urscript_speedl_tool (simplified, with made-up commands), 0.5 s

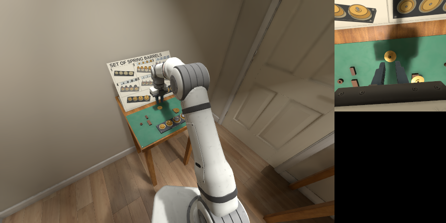R -52 534 648, 0 100 0, 85 0 53, 23. Base. Camera 595, 0 70 72, 100 0 0

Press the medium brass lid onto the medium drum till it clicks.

speedl(in_tool([0.007, 0.001, 0.015, 0.00, 0.00, 0.00]), a=5)
rq_move(202)
set_base([0.000, 0.000, 0.000])
